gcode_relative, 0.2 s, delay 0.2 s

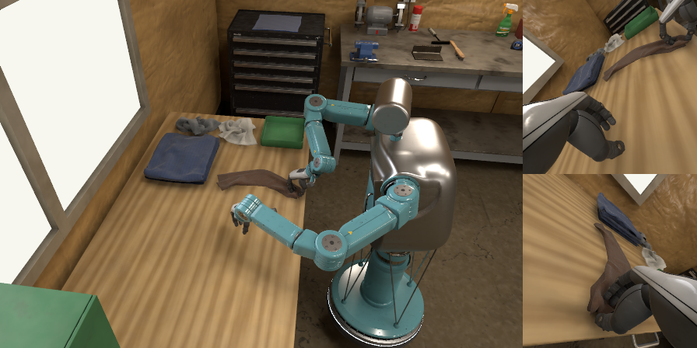R 440 -55 837, 0 0 -100, 86 -52 0, 27, tips 15 26 124, 21 67 125, 4 68 125. L 618 240 903, 0 0 -100, -57 82 0, 31, tips 15 -24 124, 21 -70 125, 4 -70 125. Base. Camera 405 1211 1979, 11 -76 -64, -99 -15 1

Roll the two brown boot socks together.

T1 G91 G1 X-0.4 Y-0.1 Z0.8 A0.0 B0.0 C0.0 S1.5
T1 M100 (thumb) 1.1 11.9 -4.2
T1 M100 (index) -0.2 -8.1 -2.0
T1 M100 (middle) 0.0 -4.7 -1.2
T2 G91 G1 X0.0 Y0.0 Z0.0 A0.0 B0.0 C0.0 S31.3
